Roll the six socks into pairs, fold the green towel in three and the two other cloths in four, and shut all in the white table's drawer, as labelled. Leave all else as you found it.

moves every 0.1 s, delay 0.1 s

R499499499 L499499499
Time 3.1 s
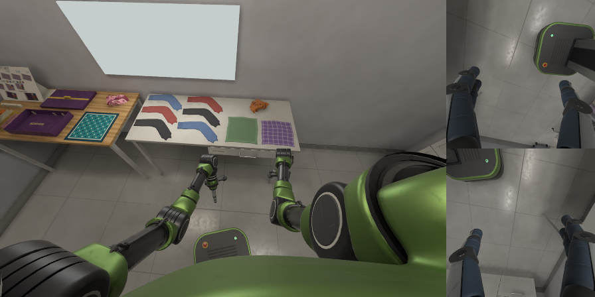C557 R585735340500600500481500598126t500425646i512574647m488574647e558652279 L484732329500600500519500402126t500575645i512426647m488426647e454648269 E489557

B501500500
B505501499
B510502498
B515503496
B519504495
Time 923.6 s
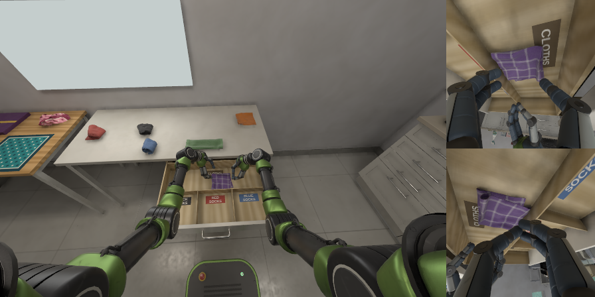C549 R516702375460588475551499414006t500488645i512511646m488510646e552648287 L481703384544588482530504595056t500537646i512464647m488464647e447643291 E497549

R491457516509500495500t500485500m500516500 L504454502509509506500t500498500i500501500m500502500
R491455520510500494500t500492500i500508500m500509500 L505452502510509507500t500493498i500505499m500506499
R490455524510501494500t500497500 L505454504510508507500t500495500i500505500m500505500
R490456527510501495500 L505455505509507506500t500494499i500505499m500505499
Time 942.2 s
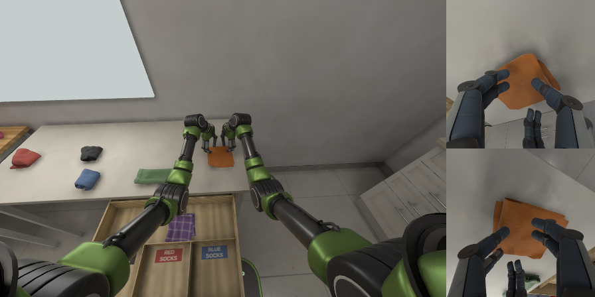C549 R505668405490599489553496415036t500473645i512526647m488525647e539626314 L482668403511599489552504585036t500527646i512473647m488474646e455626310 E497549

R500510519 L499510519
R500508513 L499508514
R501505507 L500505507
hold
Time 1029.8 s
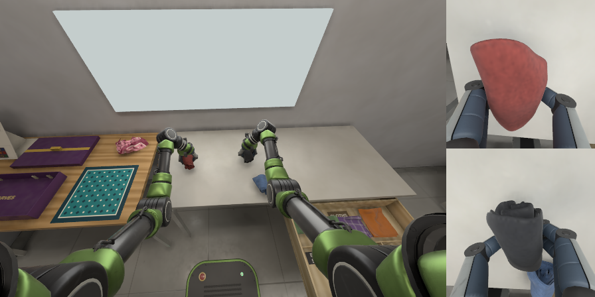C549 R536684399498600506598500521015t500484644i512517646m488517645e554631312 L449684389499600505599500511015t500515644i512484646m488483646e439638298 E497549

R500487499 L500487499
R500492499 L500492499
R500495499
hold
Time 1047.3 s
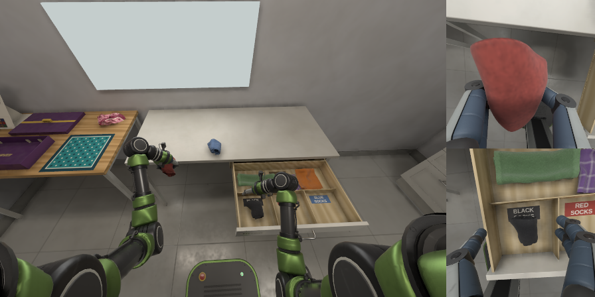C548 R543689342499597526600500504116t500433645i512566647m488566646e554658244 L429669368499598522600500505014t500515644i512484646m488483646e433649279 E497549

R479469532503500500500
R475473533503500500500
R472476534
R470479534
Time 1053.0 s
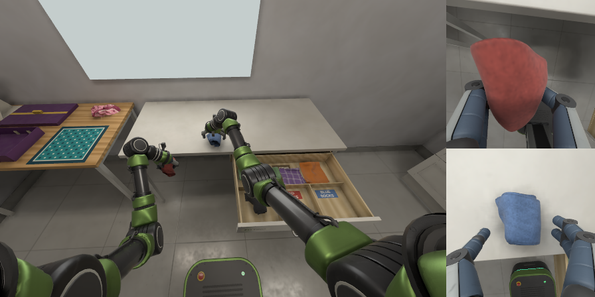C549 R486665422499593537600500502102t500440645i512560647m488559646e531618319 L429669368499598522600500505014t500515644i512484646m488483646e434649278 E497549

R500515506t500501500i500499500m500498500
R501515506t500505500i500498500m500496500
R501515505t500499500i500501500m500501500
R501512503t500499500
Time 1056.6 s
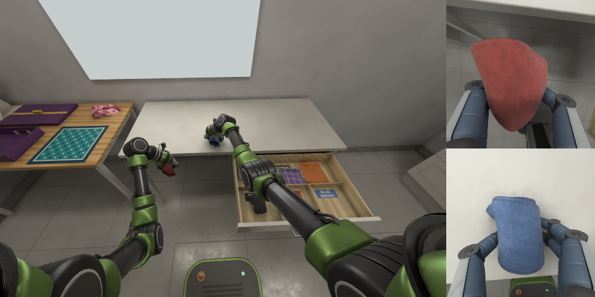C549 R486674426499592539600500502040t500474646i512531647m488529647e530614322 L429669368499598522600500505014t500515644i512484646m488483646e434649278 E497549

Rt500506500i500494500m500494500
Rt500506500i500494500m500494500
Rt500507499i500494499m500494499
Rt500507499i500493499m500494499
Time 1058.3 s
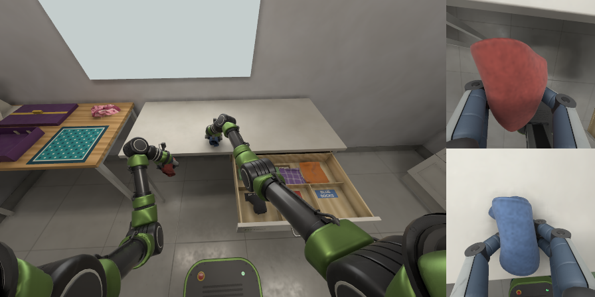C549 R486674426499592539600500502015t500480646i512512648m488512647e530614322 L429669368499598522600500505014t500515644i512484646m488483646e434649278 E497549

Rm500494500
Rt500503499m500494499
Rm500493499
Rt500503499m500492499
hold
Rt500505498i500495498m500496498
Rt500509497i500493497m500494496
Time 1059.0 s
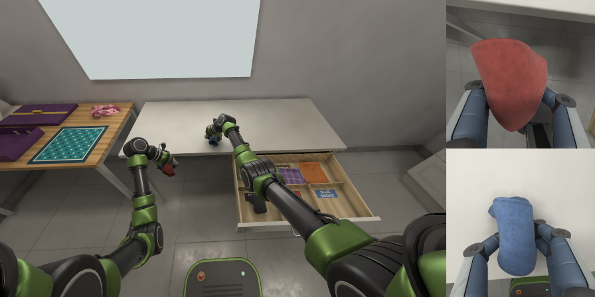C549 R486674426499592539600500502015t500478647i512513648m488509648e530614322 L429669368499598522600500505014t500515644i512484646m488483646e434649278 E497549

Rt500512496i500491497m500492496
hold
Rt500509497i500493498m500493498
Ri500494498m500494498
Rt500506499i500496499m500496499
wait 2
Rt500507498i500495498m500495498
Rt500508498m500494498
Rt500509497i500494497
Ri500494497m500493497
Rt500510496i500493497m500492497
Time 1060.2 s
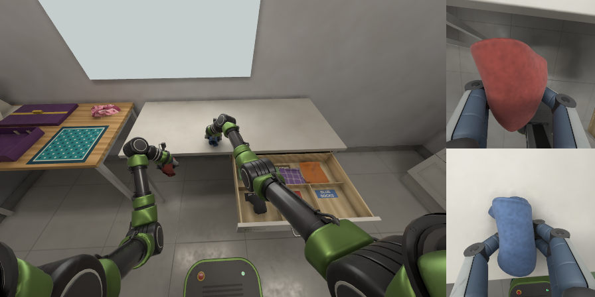C549 R486674426499592539600500502013t500479646i512511647m488509647e530614322 L429669368499598522600500505014t500515644i512484646m488483646e434649278 E497549

hold
hold
Rt500510497
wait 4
Rt500509497i500494498m500493497
Rt500506498i500496499m500495498
hold
hold
R501498498 L501497499
R501492498e500490502 L501492499e500492501
R501483499e500481502 L501483499e500483501
R501472499e500473502 L500473499e499475502
R501465499e500470502 L500467499e499471504
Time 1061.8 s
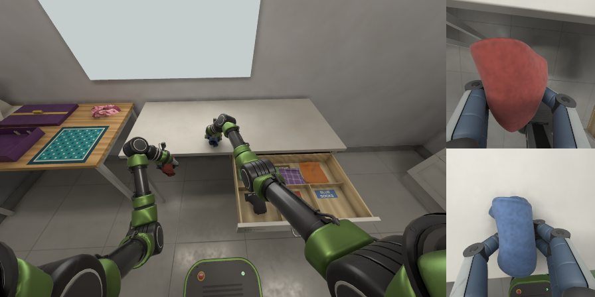C549 R486674426499592539600500502013t500480646i512511647m488509647e530613322 L429669367499598522600500505014t500515644i512484646m488483646e434648278 E497549

R501466498e500470502 L500467499e499471503
R501468499e500470502 L501468499e499471503
R501472499e500470502 L501472499e500472502
R501473499e500470502 L501473499e500473501
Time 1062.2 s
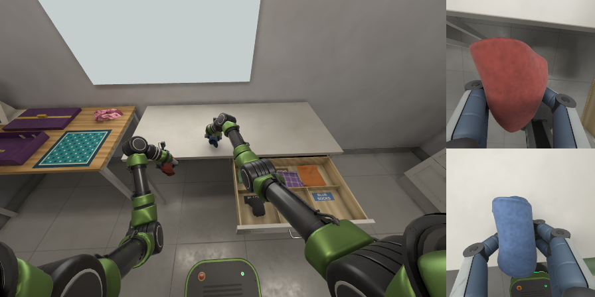C549 R486672426499592539600500502013t500480646i512511647m488509647e530613322 L429667367499598522600500505014t500515644i512484646m488483646e434648279 E497549

R501478498e499469503 L501479499e500474499
Re499476503 L501487499e500481499
hold
hold
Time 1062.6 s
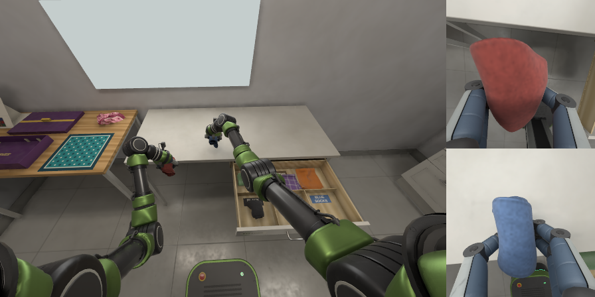C549 R486674426499592539600500502013t500480646i512511647m488509647e530614322 L429669367499598522600500505014t500515644i512484646m488483646e434649278 E497549

hold
hold
hold
R501498498
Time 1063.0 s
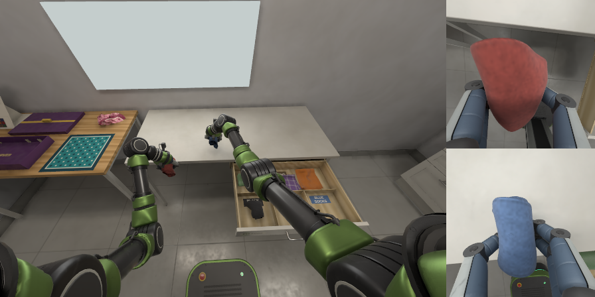C549 R486674426499592539600500502013t500480646i512511647m488509647e530614322 L429670367499598522600500505014t500515644i512484646m488483646e434649278 E497549

R503498494 L503498498
R507498488 L507499498
R512498479 L513500497
R517498471 L519501497
R520498465 L522501496501500500500
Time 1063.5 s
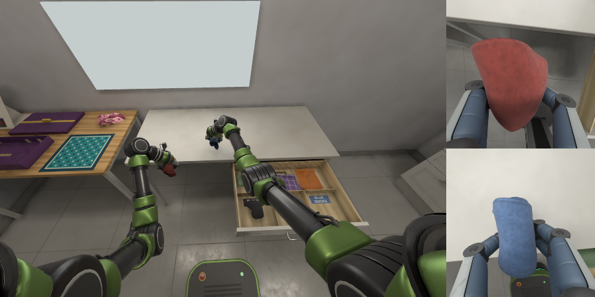C549 R488674422499592539600500502013t500480646i512511647m488509647e533623316 L432670367499598522600500505014t500515644i512484646m488483646e435650277 E497549

R522498463 L524500496
R522498462499499500500t500508498i500494498m500494498 L524500496
R522498462 L524501496
R522499463t500509497i500493497m500493497 L524501496
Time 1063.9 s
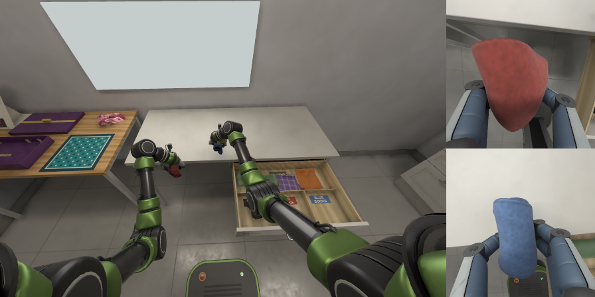C549 R494674412499592539600500502013t500480646i512511647m488509647e537633307 L438670366499597523600500505014t500515644i512484646m488483646e437651275 E497549

R522499463t500510497 L523501497501500500500
R522499463i500493497m500492497 L524501496
R522498462499499500500m500493497 L524501496
R522498462 L524501496
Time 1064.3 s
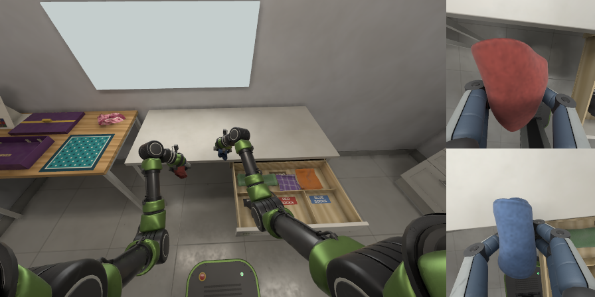C549 R501674399499592538600500502012t500480646i512511647m488508647e541642297 L446671365499597523600500505014t500515644i512484646m488483646e440652273 E497549

R522499463 L523501496
R521499463 L523501496501500500500
R521499463 L524501496
R521498463 L524501496
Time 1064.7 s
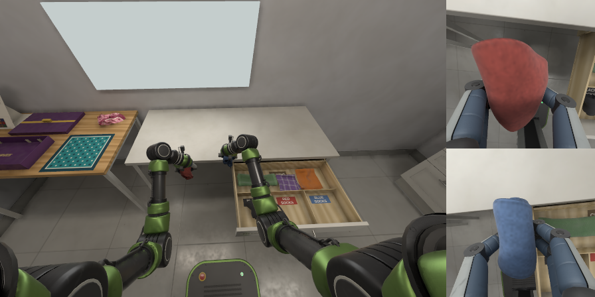C549 R508673387498593538600501503012t500480646i512511647m488508647e545648286 L453671365499597523600500505014t500515644i512484646m488483646e442652272 E497549

R522498463499499500500 L524501496
R522498463 L523501496
R521499463 L523502496501500500500
R519499467 L521501496
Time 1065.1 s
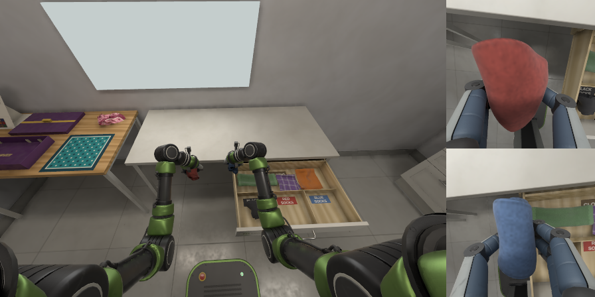C549 R515673375498593537600501504012t500480646i512511647m488508647e549653276 L461672364499597524600500505014t500515644i512484646m488483646e444653270 E497549

R515499473t500509497i500494498m500494498 L517501497
R510499482t500506499i500496499m500496499 L511500497
Rt500505499
hold
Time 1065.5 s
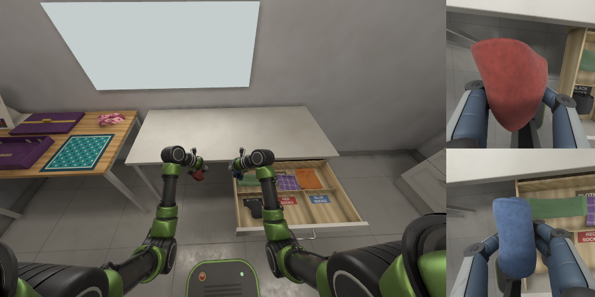C548 R521673366498593537600501504013t500480646i512511647m488509647e551655267 L467673363499597525600500505014t500515644i512484646m488483646e446653269 E497549

Rt500506498
hold
hold
L500499499
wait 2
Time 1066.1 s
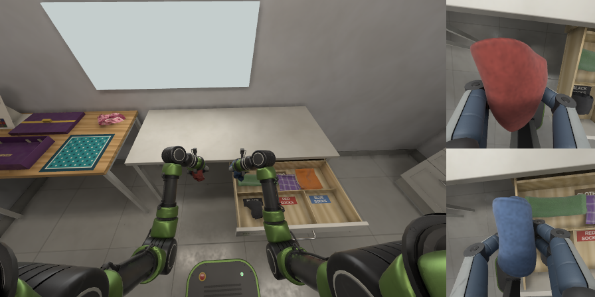C549 R521673365498593537600501504013t500480646i512511647m488509647e551655267 L468673363499597525600500505014t500515644i512484646m488483646e446653269 E497549

R499499499
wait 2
B500498500
B499493500
B498484500
R502499499500499500500 B497475500
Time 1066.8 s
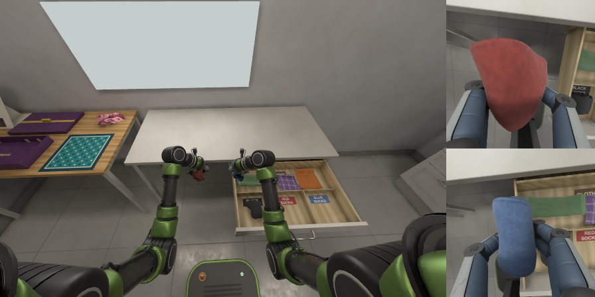C549 R522673365498593537600500504013t500480646i512511647m488509647e553655267 L468673363499597525600500505014t500515644i512484646m488483646e447653269 E497549

B496467500
B494459500
B493452500
B493446500
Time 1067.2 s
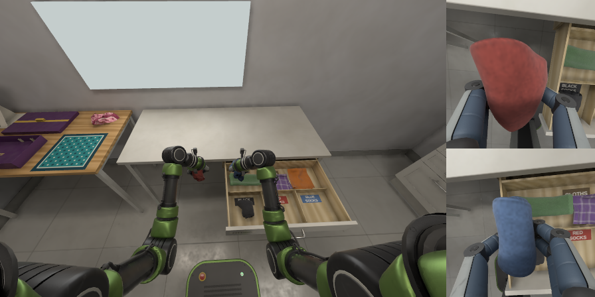C549 R522673365498593537600500505013t500480646i512511647m488509647e549655267 L468673363499597525600500505014t500515644i512484646m488483646e444653269 E497549

B493440500
B492435501
R502500499 B491431501
B490429500
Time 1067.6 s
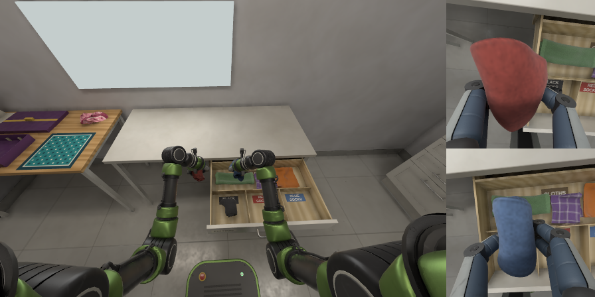C549 R521673365498593537600500505013t500480646i512511647m488509647e548655267 L468673363499597525600500505014t500515644i512484646m488483646e443653269 E497549

B490426500
B490425500
B491425500
B491427500
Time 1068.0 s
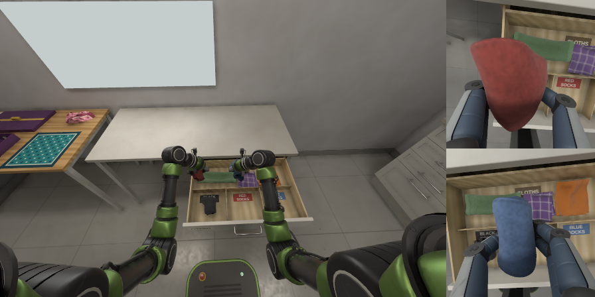C548 R521673365498593537600500505013t500480646i512511647m488509647e547655267 L468673363499597525600500505014t500515644i512484646m488483646e442653270 E497549

B491429500
B491432500
B492437500
B492442501
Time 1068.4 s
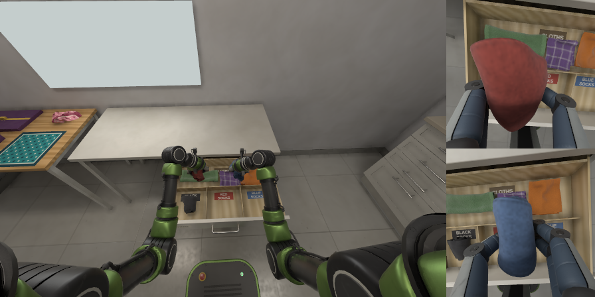C549 R521673365498593537600501505013t500480646i512511647m488509647e547655267 L467673363499597525600500505014t500515644i512484646m488483646e442653269 E497549

B493447500
B494454500
B495461500
B496469500
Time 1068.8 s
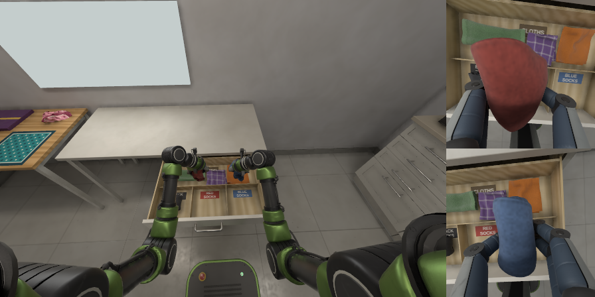C548 R521673365497593537600501505013t500480646i512511647m488509647e548655267 L467673363498597525600500505014t500515644i512484646m488483646e443653270 E497549

B497477500
B498487500
hold
hold
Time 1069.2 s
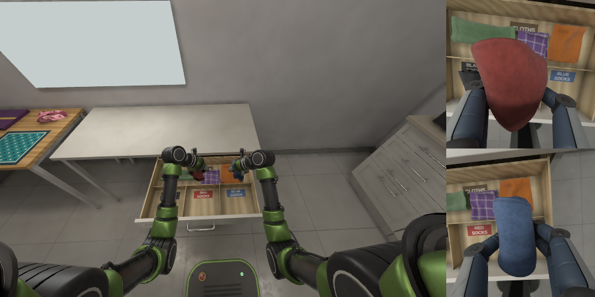C549 R520673365497593537600501505013t500480646i512511647m488509647e550655267 L467673363498597525600500505014t500515644i512484646m488483646e444653269 E497549

hold
hold
hold
hold
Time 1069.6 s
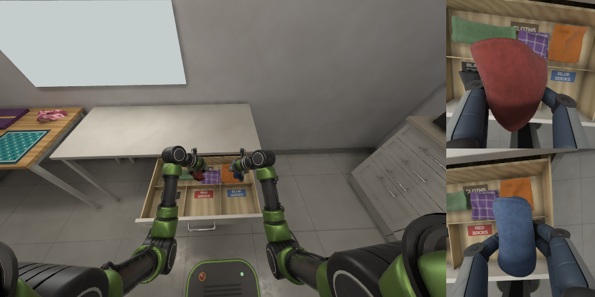C549 R521673365498593537600500505013t500480646i512511647m488509647e552655267 L468673363499597525600500505014t500515644i512484646m488483646e446653269 E497549

hold
hold
hold
hold
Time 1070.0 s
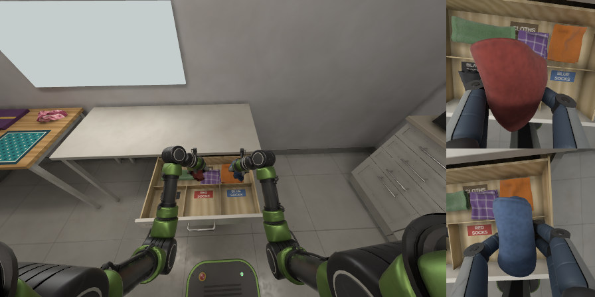C549 R521673365498593537600500505013t500480646i512511647m488509647e551655267 L468673363499597525600500505014t500515644i512484646m488483646e446653269 E497549

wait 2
R499502496 L500502495
R498506492 L500506490
R497511487 L500511485
R497513484 L500514481
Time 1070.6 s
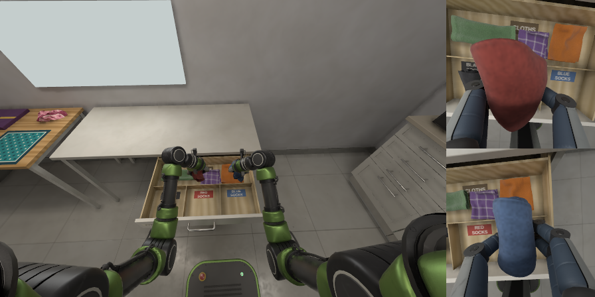C549 R521674364498593537600500505013t500480646i512511647m488509647e551656265 L468674361499597525600500505014t500515644i512484646m488483646e446654266 E497549

R497516483 L500516480
R496517483 L500518480499500500500
R496519484499500500500 L501519481
R496519485 L501520482
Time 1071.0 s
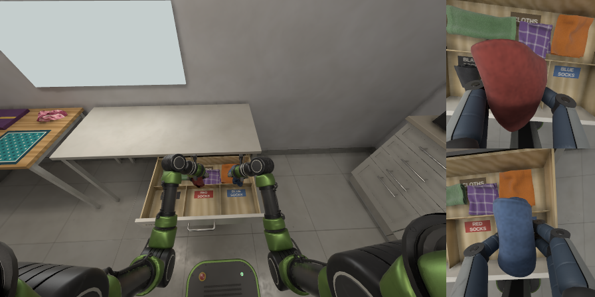C548 R520679360498593537600500505013t500480646i512511647m488509647e552657260 L468679356499597525600500505014t500515644i512484646m488483646e445656261 E497549

R496520485 L501520483499500500500
R496521486 L500521484499500500500
R496522487499500500500 L500522486498500500500
R496523489 L500523488
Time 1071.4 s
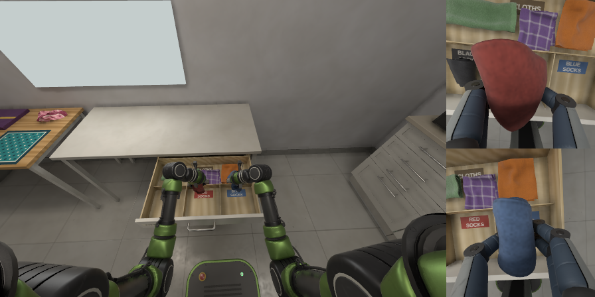C548 R518686355498593536600500505013t500480646i512511647m488509647e553657254 L468686350499597523600500505014t500515644i512484646m488483646e445657254 E497549

R495524490 L500524490498500500500
R495524491499500500500 L500524491498500500500
R495524492499500500500 L500524493498500500500
R495525492 L500524493497500499500
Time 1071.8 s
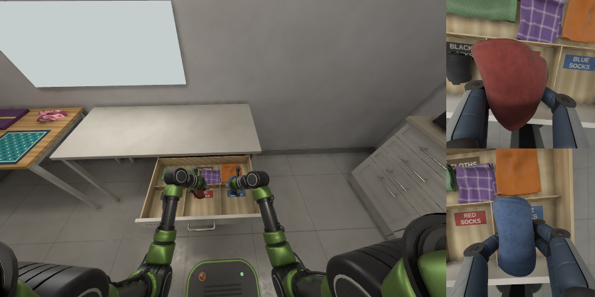C548 R517695351498594535600500505013t500480646i512511647m488509647e554658250 L468695347499598521600500505014t500515644i512484646m488483646e445657250 E497549

R495525493499500500500 L500524495497500499500
R495525494498500500500 L499525495497500500500
R495524495 L499525496497500500500
R496525496498500500500 L500525496497500500500
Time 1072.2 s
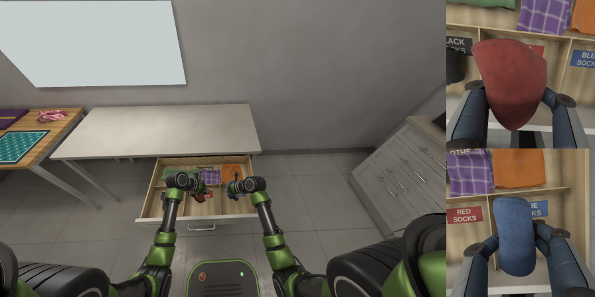C548 R515702350498594533600500505013t500480646i512511647m488509647e554658248 L468702345499598518600500505014t500515644i512484646m488483646e445657249 E497549

R498525496 L500525497497500500500
R500525498498500500500 L500525497497500500500
R503525498 L500525498497500500500
R505525499498500500500 L500525498
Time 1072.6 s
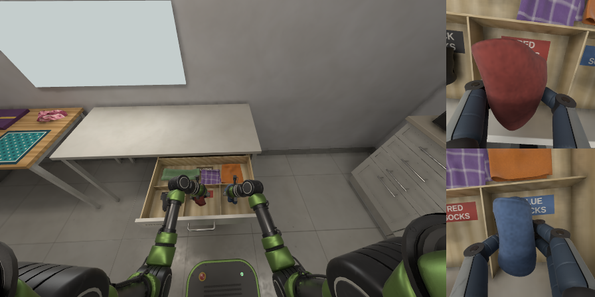C548 R514711349498595531600500505013t500480646i512511647m488509647e554658248 L468711344499599514600500505014t500515644i512484646m488483646e445657250 E497549

R508525499 L500525498498500500500
R510523499 L501524498
R514521499 L503522498498500500500
R516518499 L505520499
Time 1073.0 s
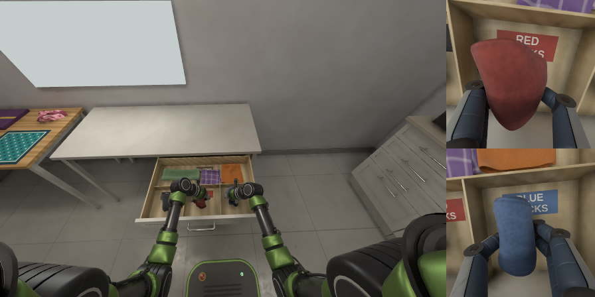C548 R517720348498596530600500505013t500480646i512511647m488509647e554658249 L468720344499599511600500505014t500515644i512484646m488483646e445657251 E497549

R515514499 L505516499
R512509499 L504511499
R508505499
hold
